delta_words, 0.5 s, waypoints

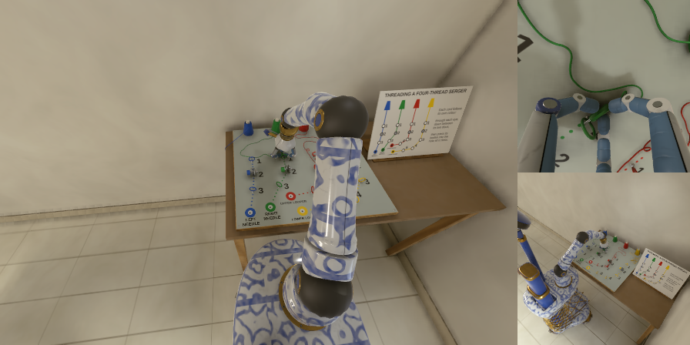R 112 647 628, -2 97 23, 84 -11 53, 16, tips 0 -16 132, 14 8 132, -14 8 133. Base. Head -6 51. Camera 1431, 0 78 62, 100 0 0

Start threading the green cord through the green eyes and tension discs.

R close 7t500503499i497498499m503498499 B500500500 E501500
